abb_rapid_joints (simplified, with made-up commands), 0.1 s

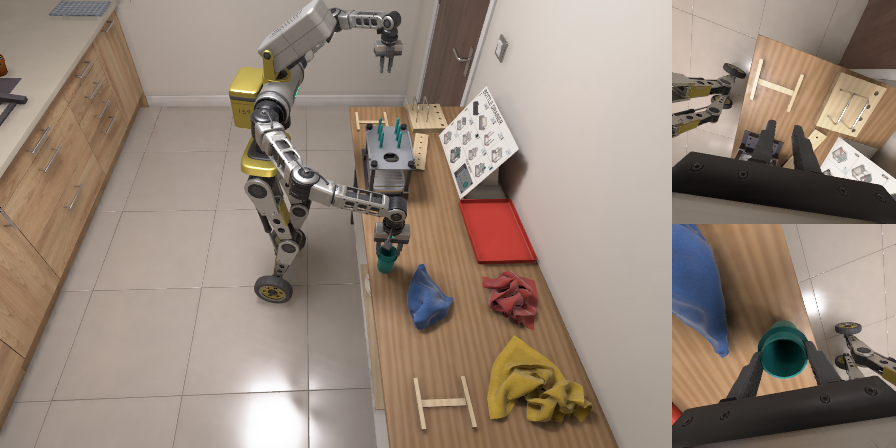R joints 86 56 -96 57 -87 81 87, 517 -472 95, -1 -1 -100, -100 -8 1, 57. L joints 114 68 -97 97 101 -105 -43, 421 370 282, 0 0 -100, 95 30 0, 23. Torso joints 470. Base. Camera 443 -1363 1238, -8 65 -76, 99 15 3
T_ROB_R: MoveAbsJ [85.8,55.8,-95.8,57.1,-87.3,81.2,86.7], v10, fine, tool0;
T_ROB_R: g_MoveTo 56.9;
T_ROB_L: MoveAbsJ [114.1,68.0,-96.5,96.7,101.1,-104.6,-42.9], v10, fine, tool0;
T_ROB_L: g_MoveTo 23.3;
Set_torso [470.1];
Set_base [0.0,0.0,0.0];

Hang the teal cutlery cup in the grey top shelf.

T_ROB_R: MoveAbsJ [87.7,56.5,-95.6,60.8,-87.8,83.1,88.9], v150, fine, tool0;
T_ROB_R: g_MoveTo 46.9;
T_ROB_L: MoveAbsJ [114.1,68.1,-96.5,96.7,101.1,-104.6,-43.0], v10, fine, tool0;
